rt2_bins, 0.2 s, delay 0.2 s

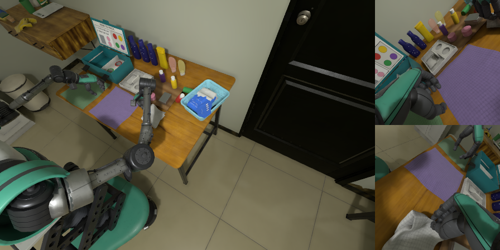R 590 -88 771, 1 -17 -99, 1 99 -17, 0, tips 16 36 124, 22 50 126, 4 47 126, -12 47 122, -28 49 109. L 556 223 800, 0 1 -100, -95 30 0, 34, tips 15 -22 125, 21 -71 125, 4 -71 125, -12 -71 122, -28 -73 109. Base. Camera 227 -613 1528, 42 30 -86, 48 -87 -7

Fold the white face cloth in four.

0 128 142 120 123 127 128 255 128 128 128 128 128 128 128 128 128 128 128 128 128 128 128 128 128 128 128 128 128 165 128 128 128 128 128 128 128 128 128 128 128 128 128 128 128 128 128 128
